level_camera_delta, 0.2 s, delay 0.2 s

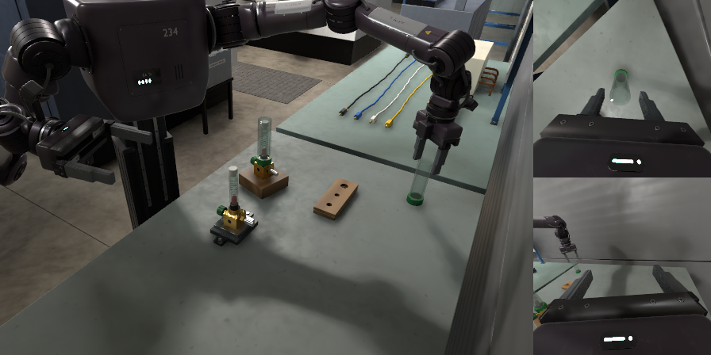R -220 327 542, 97 9 -23, -24 5 -97, 110. L 413 501 827, 0 100 0, 30 0 -95, 62. Base. Camera 628, 1 56 83, 100 -2 0

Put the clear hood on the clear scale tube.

R500500500500500500500 L503548501500500499492 B500500500
